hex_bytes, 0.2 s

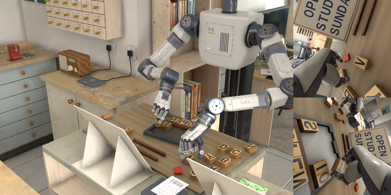R 45 747 1468, -37 93 0, 1 0 -100, 25, tips 15 19 124, 15 73 125, 6 45 62, -10 42 56, -22 41 51. L 166 756 1157, 8 95 -32, 97 0 24, 33, tips 15 -14 124, 15 -80 125, 7 -44 74, -10 -40 66, -22 -39 59. Base. Camera 825, -1 39 92, 100 2 0

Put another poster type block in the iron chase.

9F986E73090D7FAA81E6380080080080080080080080080080080080080080080065880B8A184C79A8E0A7D800800800800800800800800800800800800800800800800800800
